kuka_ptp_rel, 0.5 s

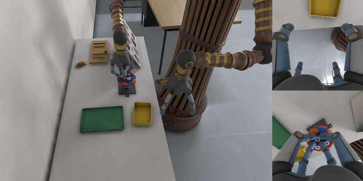R joints 40 52 -95 88 52 -85 -102, 658 -132 133, 0 1 -100, -89 45 1, 25, tips 0 -23 179, 23 0 179, 0 22 178, -22 0 179. L joints 57 45 -86 99 46 -99 127, 642 265 198, 0 0 -100, 0 -100 0, 195, tips 0 110 179, 110 0 179, 0 -110 179, -110 0 179. Torso joints 581. Base. Camera 1257 544 991, -49 -45 -75, -69 72 2

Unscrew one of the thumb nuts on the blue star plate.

R: PTP_REL {A1 -0.12, A2 -9.39, A3 10.49, A4 0.06, A5 -9.59, A6 -7.19, A7 50.47}
R: GRIP(25.7)
